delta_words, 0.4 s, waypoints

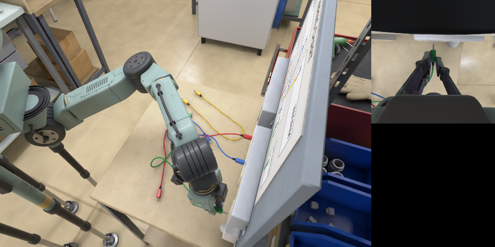R 46 639 187, 18 98 -7, -37 0 -93, 11. Base. Camera 716, -4 81 59, 100 4 0

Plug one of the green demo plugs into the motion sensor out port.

R right 14 near 6 tipaway 0 close 11 B500500500
